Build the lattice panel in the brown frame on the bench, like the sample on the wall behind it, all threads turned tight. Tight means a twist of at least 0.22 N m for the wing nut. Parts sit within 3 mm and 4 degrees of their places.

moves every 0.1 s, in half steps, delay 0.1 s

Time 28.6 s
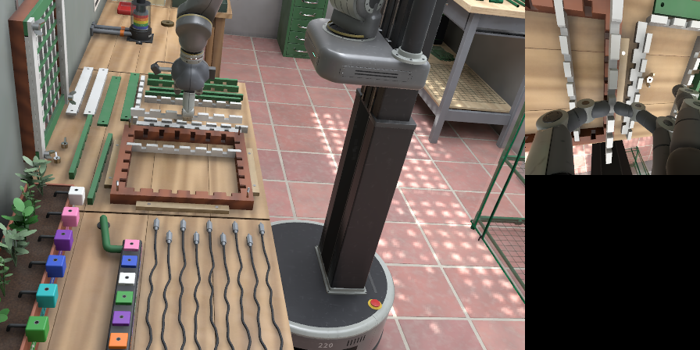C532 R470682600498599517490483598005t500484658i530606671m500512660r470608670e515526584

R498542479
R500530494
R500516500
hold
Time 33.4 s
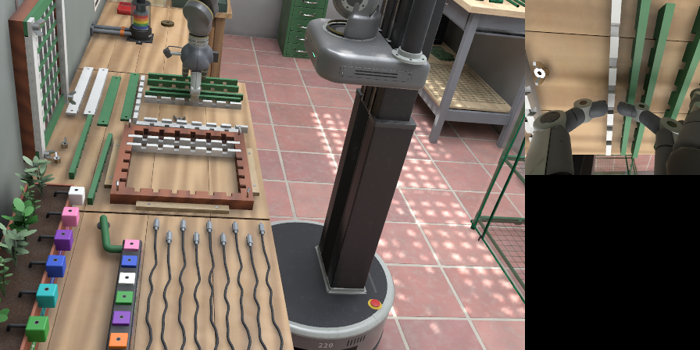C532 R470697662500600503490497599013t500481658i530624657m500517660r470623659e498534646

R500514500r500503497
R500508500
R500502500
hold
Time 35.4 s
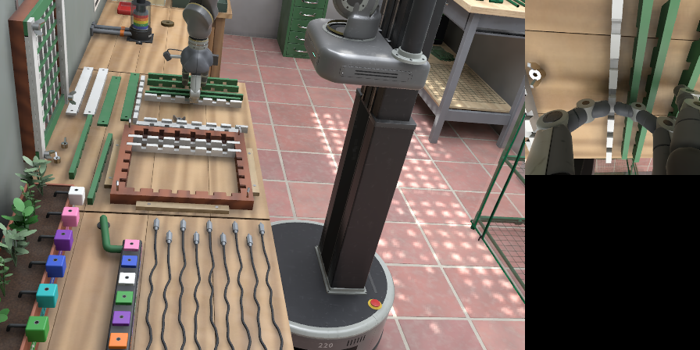C532 R470698662500600503490497599005t500484658i530607670m500512660r470610669e497535647

R502454454
R501432420i500501499r500504497
R504428393
R503450381
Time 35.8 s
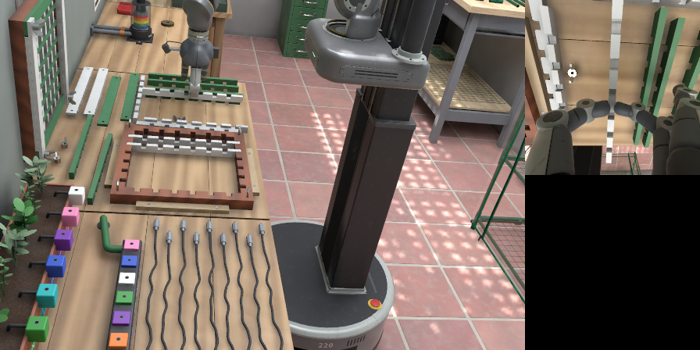C532 R470686649499600503490497599005t500484658i530607671m500512660r470610669e502526637

R504476376i500499500
R504492376497500499500
R504498376
R503504379e511506427
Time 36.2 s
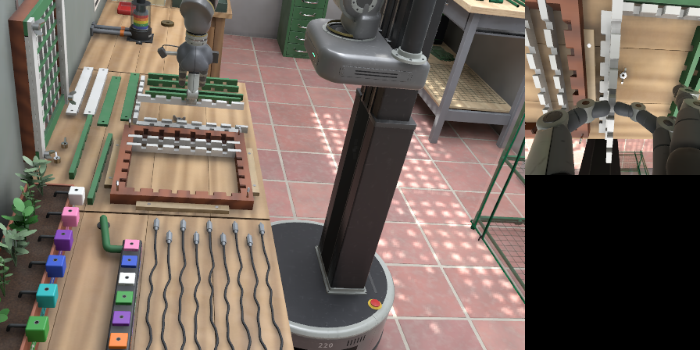C532 R471681621499600503490497599005t500484658i530606670m500512660r470610669e508520617

R502510377e507512429
R504520376e503520424
R504530378e501530420
R504534383497498499500e501536425
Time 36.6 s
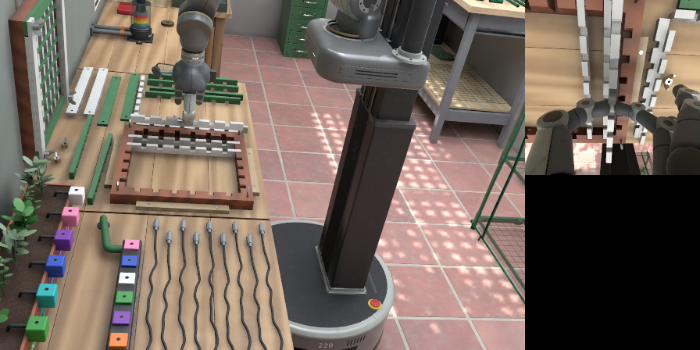C532 R472685594500600503490497599005t500484658i530606670m500512660r470610669e509523599

R503532396
R502524426498500501500
R502514456
R502506482
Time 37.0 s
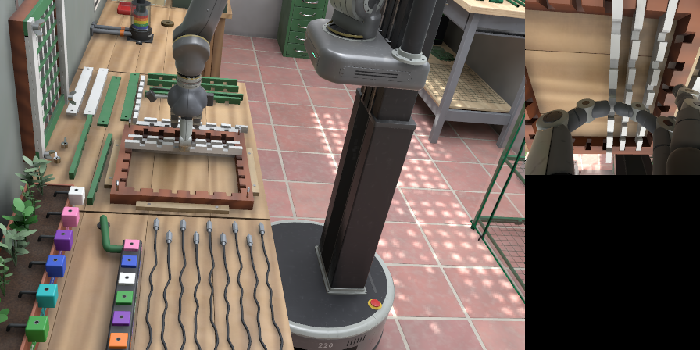C532 R472691574500600502490498599005t500484658i530606670m500512660r470610669e510531584

hold
hold
hold
hold
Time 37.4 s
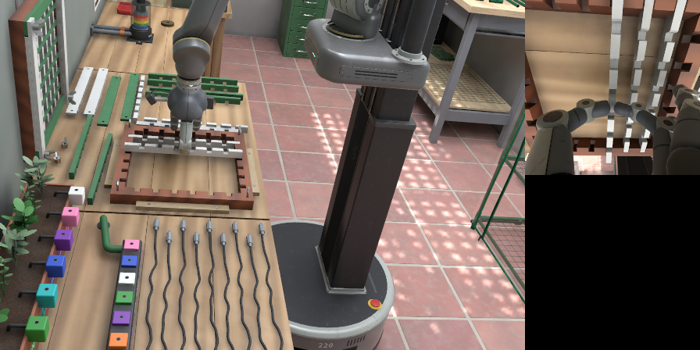C532 R473692572500600502490498599005t500484658i530606670m500512660r470610669e510532582

R502504499498500501500
R504510500496500500500
R503510501
R500506500
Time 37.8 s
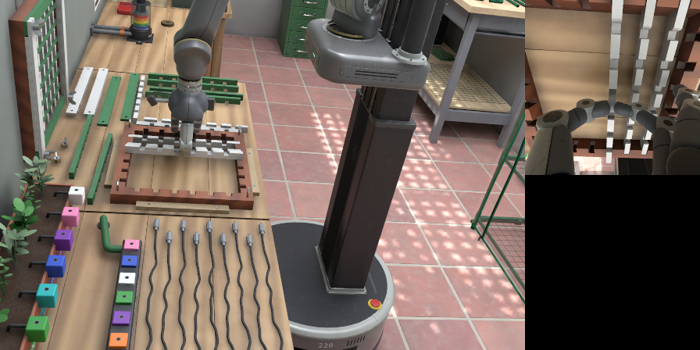C532 R473693572500600500490500599005t500484658i530606670m500512660r470610669e509532584

R497504499
R496504500
R498506501
R500510500503500501500
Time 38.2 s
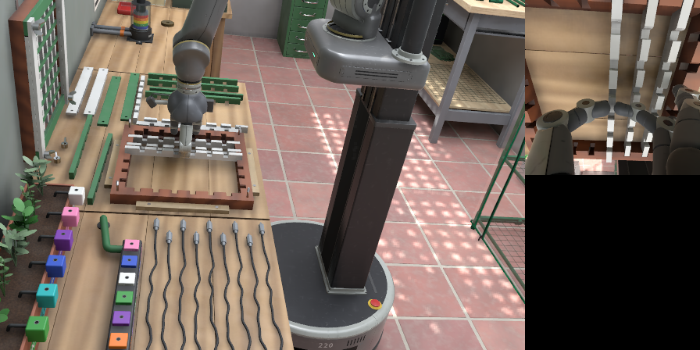C532 R473694572500600500490500599005t500484658i530606670m500512660r470610669e508533584

R502512499504500500500
R502512499507500502500
R500512500507500502500
R500510500504500500500
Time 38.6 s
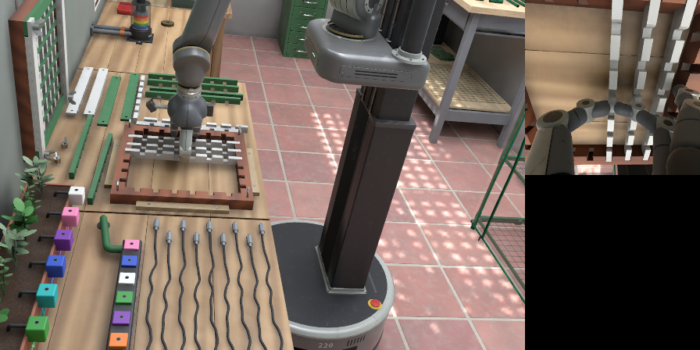C532 R473697572499600504490496599005t500484658i530606670m500512660r470610669e509535580

hold
hold
hold
hold
Ri500499500r500503498
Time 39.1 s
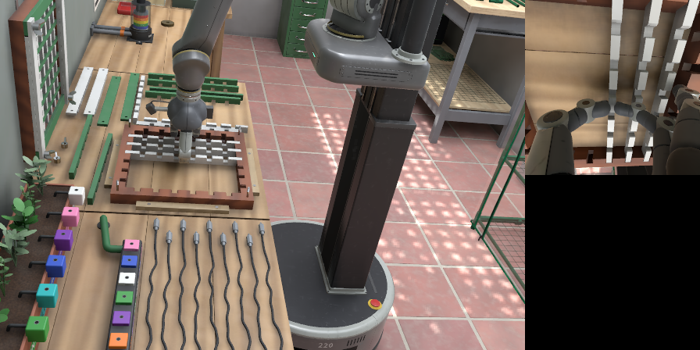C532 R473698572500600505490495599005t500485658i530606670m500513660r470610669e509537577

R500498500t500501499m500498499r500502499
R500490500t500499500i500501500m500501500r500501500
R501480504t500498500i500501500m500502500r500499501
R501472519t500496500m500504500r500499501
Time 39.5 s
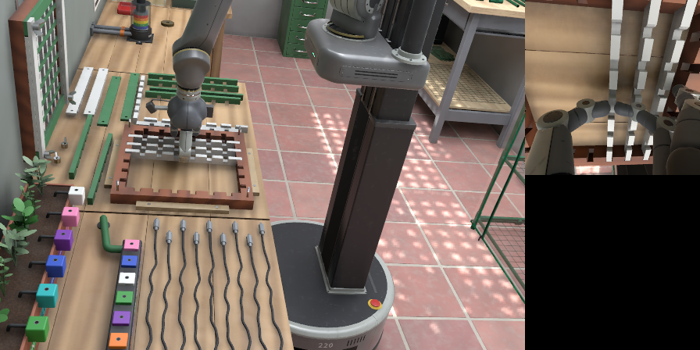C532 R473696572499600505490495599005t500484658i530606670m500513660r470612668e510536577

R504472544i500507495m500504500r500505496
R504482578i500513491r500508494
R506494611497502499500i500514490r500506495
R507498628i500511492r500505496
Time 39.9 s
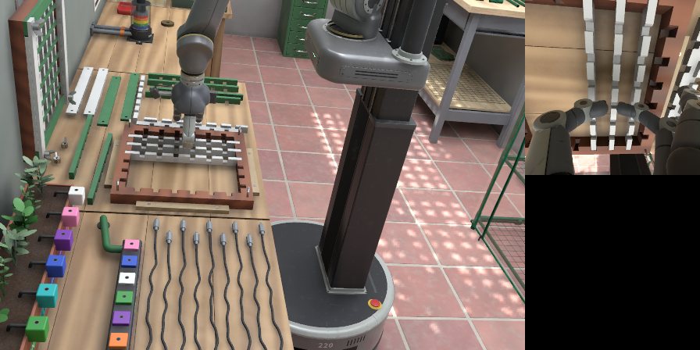C532 R474691585499600505490495599013t500481658i530615665m500517660r470614666e510530585

R507500635500502500500i500507495r500507494
R509506629500502500500r500508493
R509510617i500502498
R506512588500502500500
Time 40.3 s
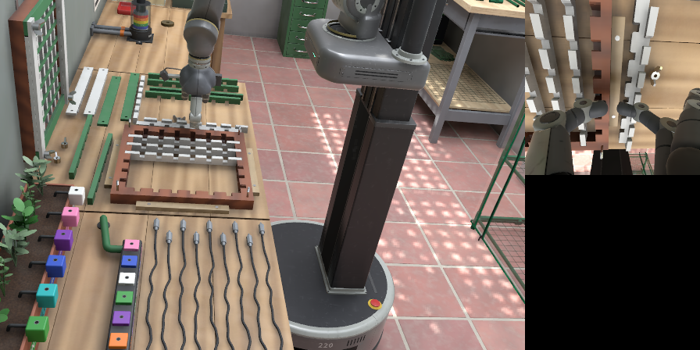C532 R475692614499600504491496600013t500481658i530623659m500517660r470622659e503528606

R505514556r500502498
R503508525i500503497r500501499
R500502506
Ri500504496
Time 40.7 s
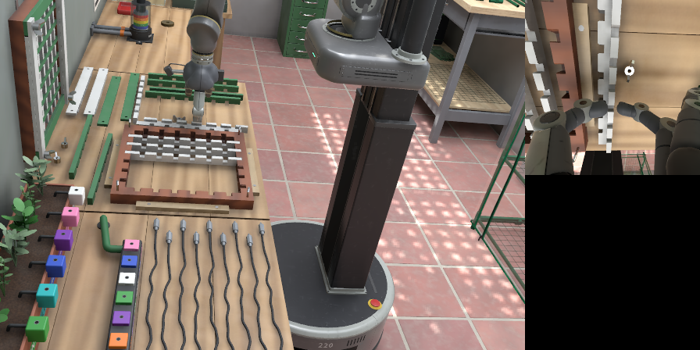C532 R476694625499600503492497600013t500481658i530622660m500517660r470624657e499529618

hold
R498500501
R488500507500490500500
R474500516500476500500
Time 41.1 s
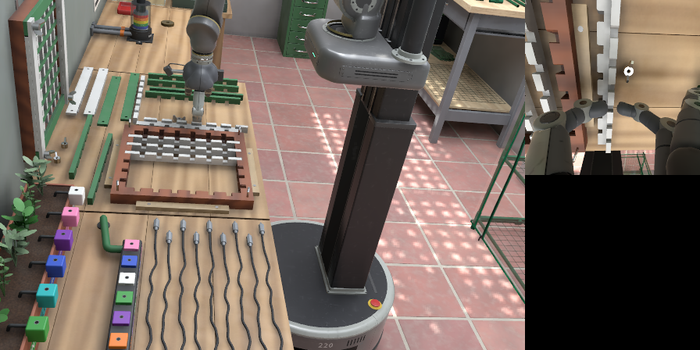C532 R475694625499600504491496600013t500481658i530622659m500517660r470624657e499529618

R455500533499458498500
R436500544499440498500
R426500552500430500500e488518573
R423500556498428501500e489522582
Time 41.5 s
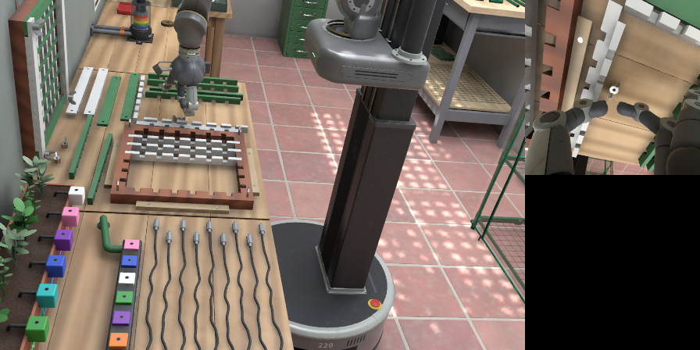C532 R464694633499600503455497589013t500481658i530622659m500517660r470624657e497531625

R419498557498426501500e490526581
R420500554500426500500e492530578
R420500554501426502500
R423500556499426503500
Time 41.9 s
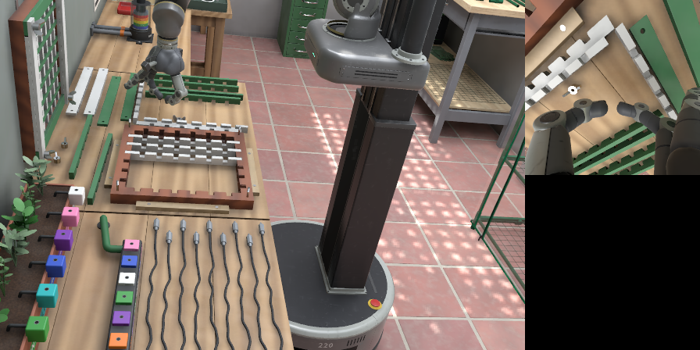C532 R446694645498600502413497550013t500481658i530622659m500517660r470624657e495537643

R425500555499430503500
R431500548500436500500
R447500535500452500500
R467500521501470502500
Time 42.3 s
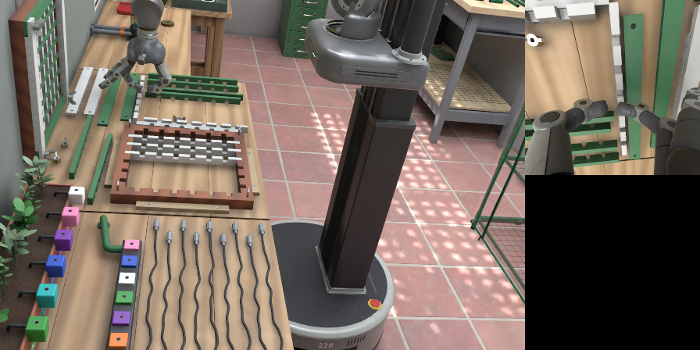C532 R430694656498600500400498500013t500481658i530622659m500517660r470624657e494547658

R487500509501484502500
hold
hold
hold
R499504498
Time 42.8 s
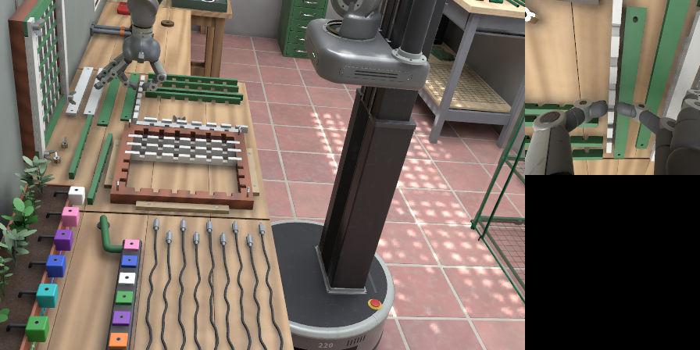C532 R427694658497600500401497490013t500481658i530622659m500517660r470624657e493550662

R499510498
R499520498
R500526500
R500522500
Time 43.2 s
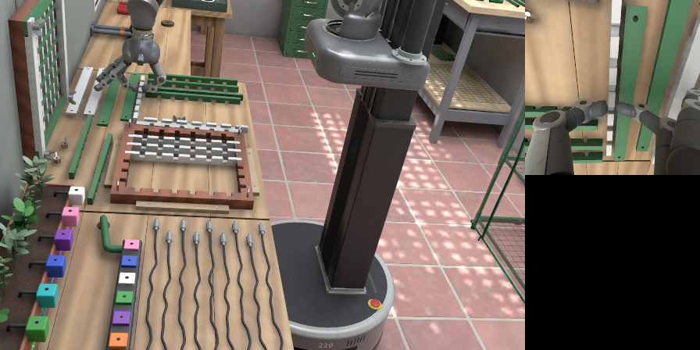C532 R427697658497600500401497490013t500481658i530622659m500517660r470624657e492552661

R500514500501502502500
hold
hold
hold
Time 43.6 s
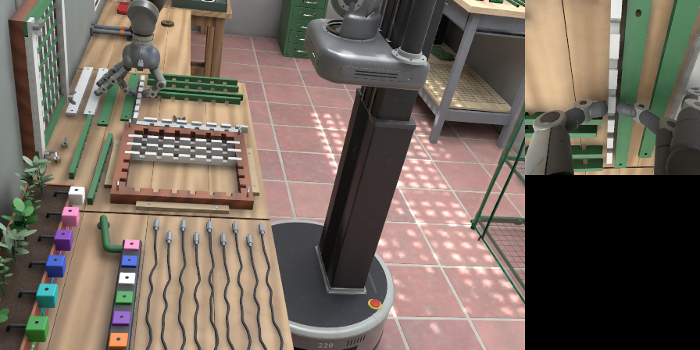C532 R427700658496600500400496491013t500481658i530622659m500517660r470624657e491554661

Rt500504500i500503497m500496500
Rt500505500m500495500
Rm500495500
Rt500504500i500503497m500495500
Rt500500499m500499499
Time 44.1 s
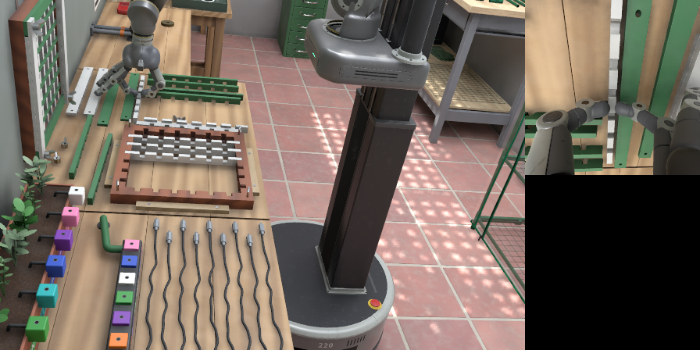C532 R427700658496600500400496491006t500484658i530621660m500513660r470624657e491554661

Rt500501498i500501499m500496497r500495504
Ri500498502r500493506
R500494500t500502499i500496503m500496498r500492506
R500486500i500496503r500492506
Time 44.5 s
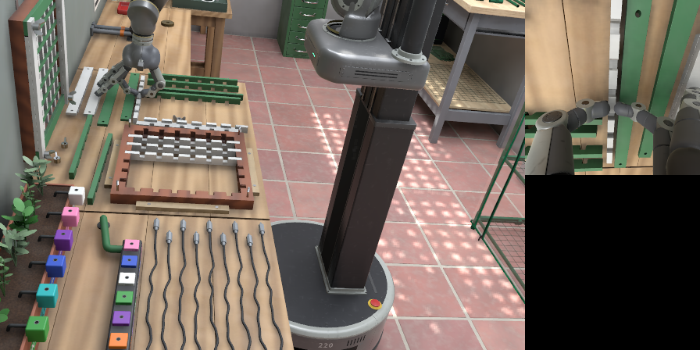C532 R427700658496600500401496491005t500484657i530619662m500512659r470621660e491554661

Rm500497499r500492506
R500496500i500495503
Ri500495504r500494504
Ri500494504r500494504
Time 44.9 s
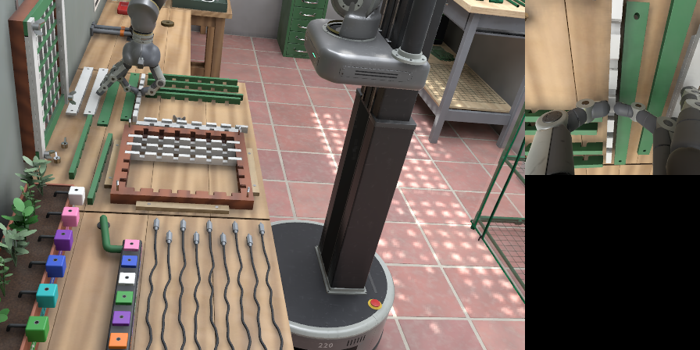C532 R427698658496600500401496491005t500484658i530615665m500512660r470612667e492553661

R500496500
R500480500i500499500
R500458500i500499500r500498501
R502436495500502500500i500497501
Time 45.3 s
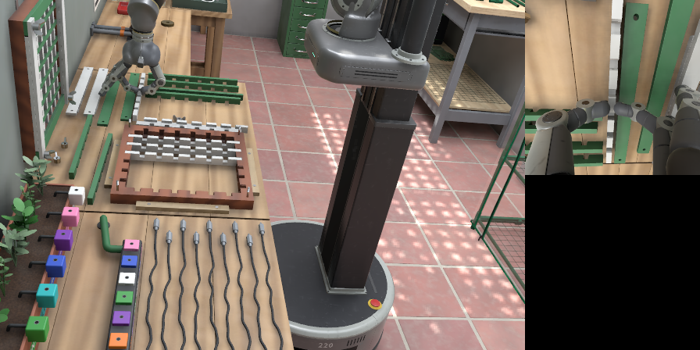C532 R427697658496600500401496491005t500484658i530609669m500512660r470606670e493551661

R509426484499506498500
R520444458499518498500
R533470429500532500500
R543488406500542500500
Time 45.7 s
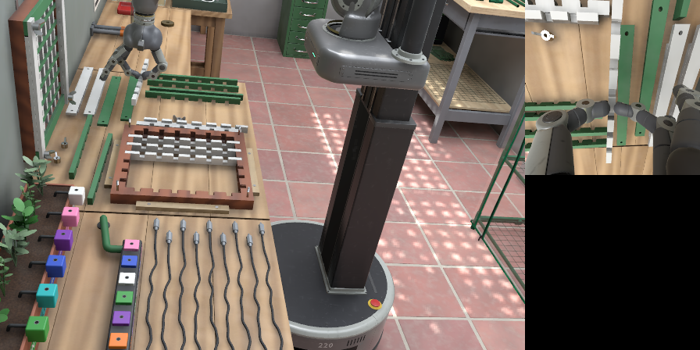C532 R429683653496600500400496498005t500484658i530606670m500512660r470605671e498540657

R549496393499548498500e502466422
R554500389501552497500e501470414
R552502390501552497500e503474409
R552500390499550498500
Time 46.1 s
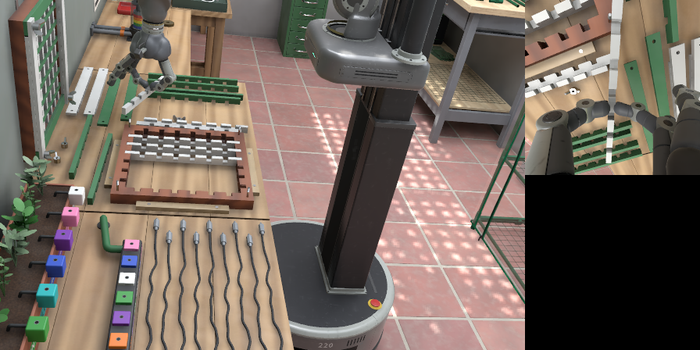C532 R440681631497600501406496534005t500484658i530606670m500512660r470605671e498531640

R554500389499550498500
R552500390500550500500
R552500390500550500500
R552500390499550498500
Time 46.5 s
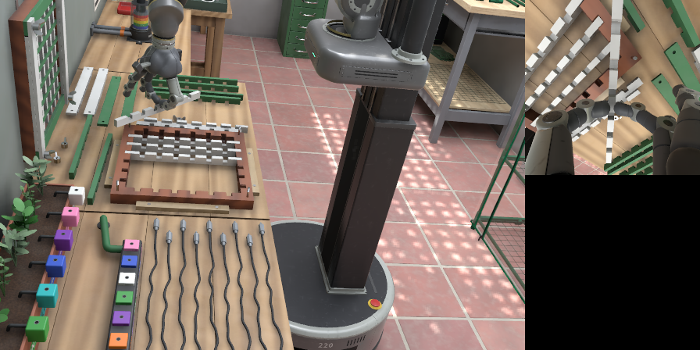C532 R452682606498600502426497567005t500484658i530606670m500512660r470605671e501527618

R554500389499552498500
R553502392500550500500
R551508393500550500500
R549528400499546498500
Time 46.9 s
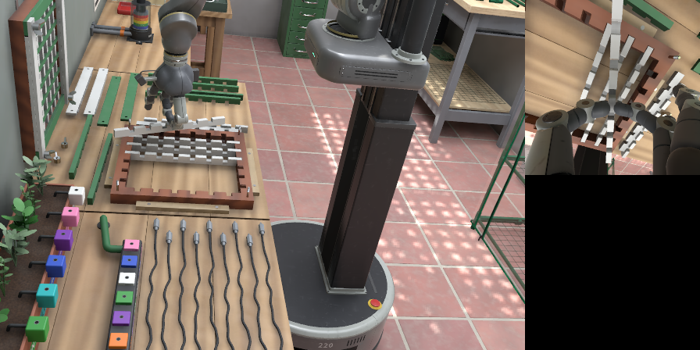C532 R463682582499600503458497591005t500484658i530606670m500512660r470605671e508526597

R543544411499540498500
R528542440500528500500
R514530469500514500500
R505516490498504501500
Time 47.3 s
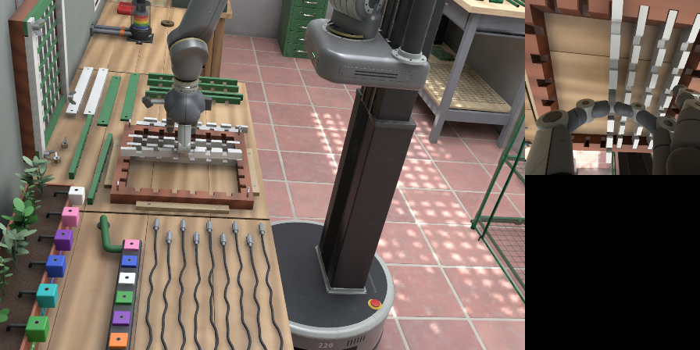C532 R473690563501600503487497599005t500484658i530606670m500512660r470605671e512532580

hold
hold
R500498500500500500500
hold
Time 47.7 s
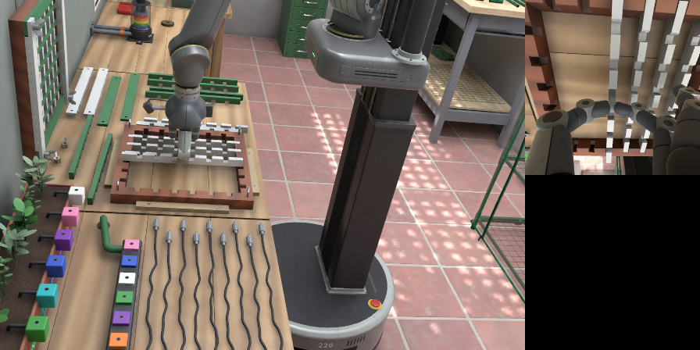C532 R473692561501600503489497599005t500484658i530606670m500512660r470605671e511534579

R500500500
R504500500
R507502502500502500500
R504504500
R503508501e494504502
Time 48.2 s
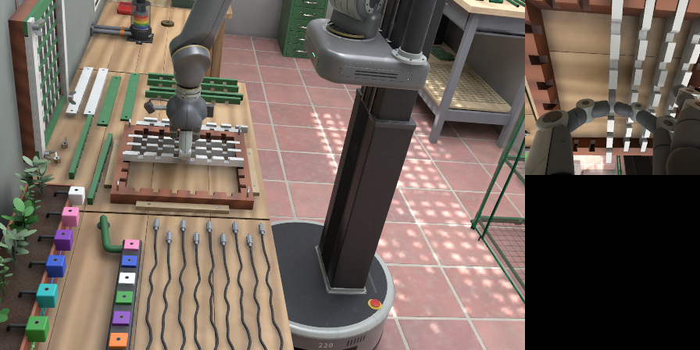C532 R474692561501600503490497599005t500484658i530606670m500512660r470605671e512533578

R500508500e493504503
R500506500e496504501
R497502499e498502501
R496502500
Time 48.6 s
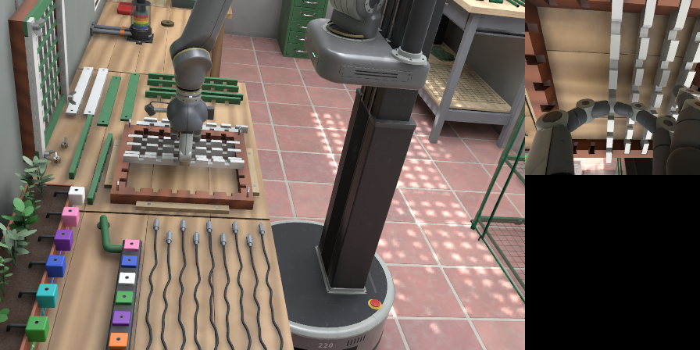C532 R474693561501600503490497599005t500484658i530606670m500512660r470605671e510535579

R496506501
R501510502
R500512500
R500514500
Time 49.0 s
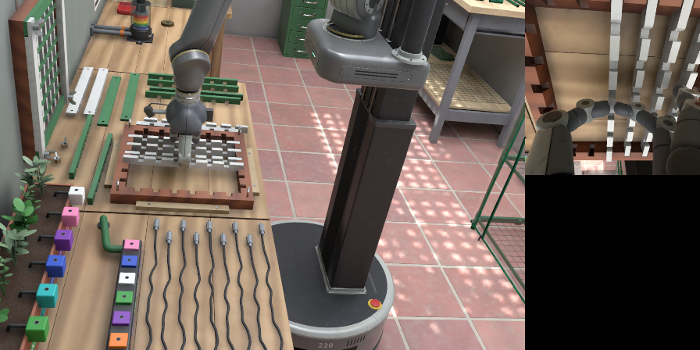C532 R474695561501600503490497599005t500484658i530606670m500512660r470605671e510536578

R500512500
R500510500
hold
hold
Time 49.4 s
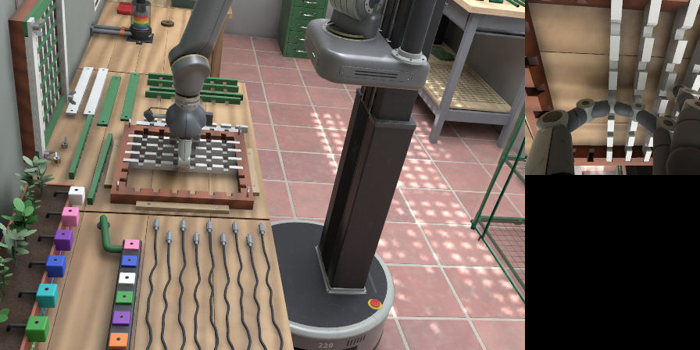C532 R474698561501600503490497599005t500484658i530606670m500512660r470605671e508538578

hold
Rt500501499m500498499
R500496500t500500499m500499500
R500488500t500498500m500502500
R501482504t500497500m500503500
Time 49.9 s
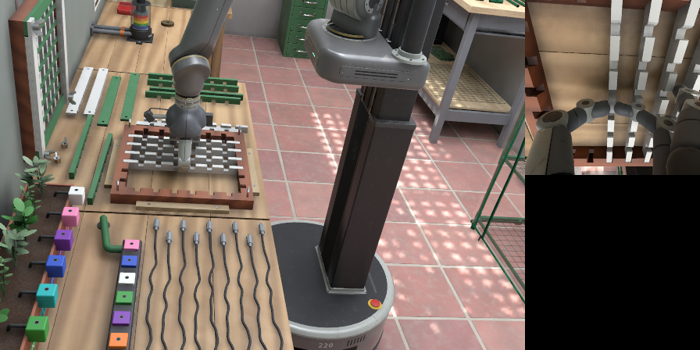C532 R474697561501600503490497599005t500484658i530606670m500512660r470605671e508538578

R503484518i500501499m500505500r500501499
R502490540t500498500i500510494r500510494
R500496573i500514491r500513491
R503498602501502502500t500499500i500514490r500513491
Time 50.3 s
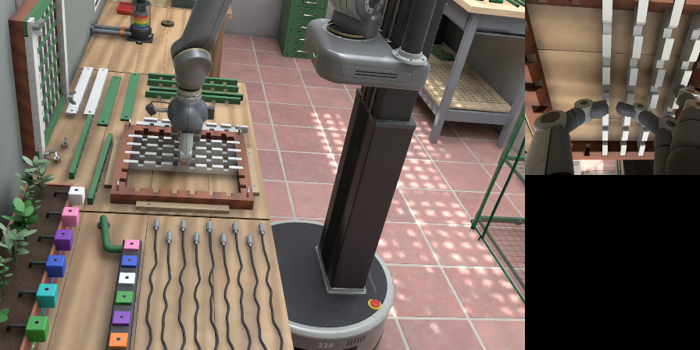C532 R474694566501600503490497599012t500482658i530608669m500516660r470607670e509534581

R506500620i500510493r500510492
R506500626i500506495r500507494
R504500627r500505496
R504500627500502500500i500502498
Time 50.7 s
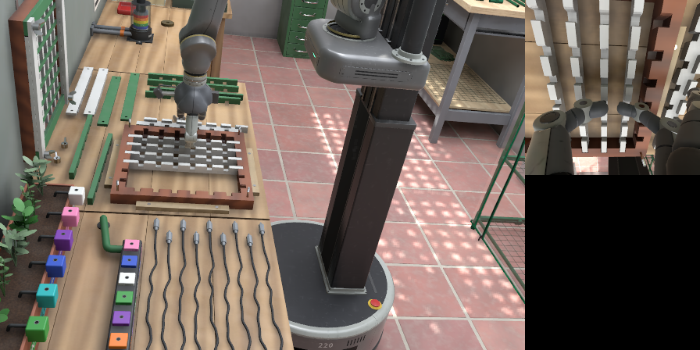C532 R475694591500600503491497600013t500481657i530623659m500517660r470621659e504531596

R506500620
R504500610502502499500
R503500580
R502500549
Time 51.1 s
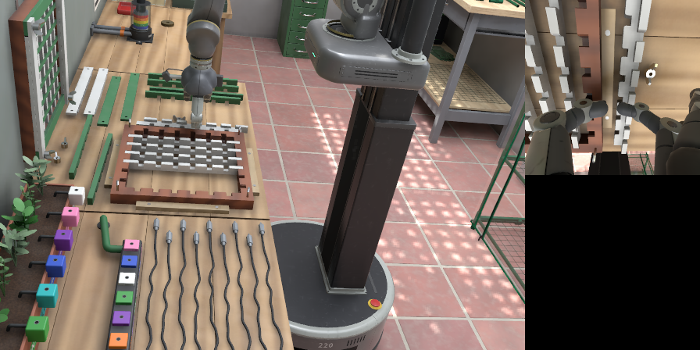C532 R476694618500600503492497600013t500481657i530624657m500517660r470625657e500529615

R500500523
hold
hold
hold
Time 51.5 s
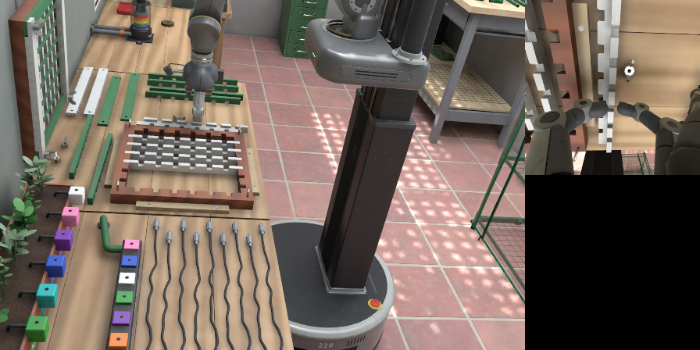C532 R476694625500600503492497600013t500481657i530624657m500517660r470624657e499529620

R501504497
R501508497
R500516496
R502522495
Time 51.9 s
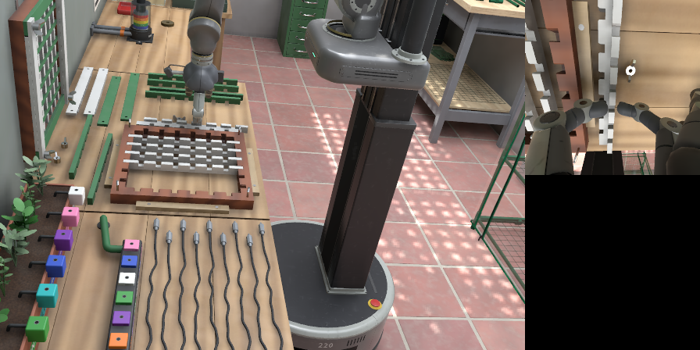C532 R476695624500600503492497600013t500481657i530624657m500517660r470624657e499530620

R501520497
R500514500
hold
R500502500
